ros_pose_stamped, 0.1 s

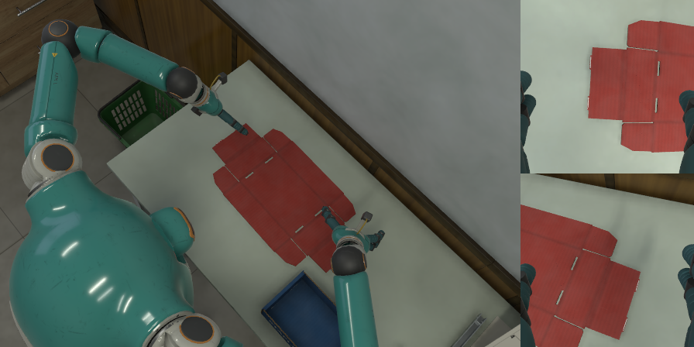R 518 -244 166, 58 31 -75, 39 -92 -8, 126, tips 0 -75 146, 12 74 147, -12 74 147. L 479 204 145, 43 -15 -89, 2 -98 18, 126, tips 0 75 145, 12 -74 147, -12 -74 147. Base. Camera 27 -365 1401, 30 27 -91, 76 -65 5
right_pose: {position: {x: 0.5179, y: -0.2439, z: 0.1662}, orientation: {x: -0.921, y: -0.173, z: -0.334, w: 0.105}}
right_gripper: {position: 0.1261}
right_thumb: {thumb_x: 0.0000, thumb_y: -0.0750, thumb_z: 0.1456}
right_index: {index_x: 0.0115, index_y: 0.0737, index_z: 0.1467}
right_middle: {middle_x: -0.0115, middle_y: 0.0737, middle_z: 0.1467}
left_pose: {position: {x: 0.4789, y: 0.2044, z: 0.1455}, orientation: {x: 0.972, y: 0.028, z: 0.216, w: 0.084}}
left_gripper: {position: 0.1261}
left_thumb: {thumb_x: 0.0000, thumb_y: 0.0751, thumb_z: 0.1454}
left_index: {index_x: 0.0115, index_y: -0.0741, index_z: 0.1465}
left_middle: {middle_x: -0.0115, middle_y: -0.0741, middle_z: 0.1465}
base: {forward: 0.0000, left: 0.0000, turn_left: 0.000}

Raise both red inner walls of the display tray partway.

right_pose: {position: {x: 0.5027, y: -0.2569, z: 0.1545}, orientation: {x: -0.951, y: -0.092, z: -0.277, w: 0.103}}
right_thumb: {thumb_x: 0.0000, thumb_y: -0.0749, thumb_z: 0.1456}
right_index: {index_x: 0.0115, index_y: 0.0736, index_z: 0.1468}
right_middle: {middle_x: -0.0115, middle_y: 0.0736, middle_z: 0.1468}
left_pose: {position: {x: 0.4791, y: 0.2044, z: 0.1461}, orientation: {x: 0.972, y: 0.028, z: 0.217, w: 0.084}}
base: {forward: -0.0001, left: 0.0001, turn_left: 0.000}
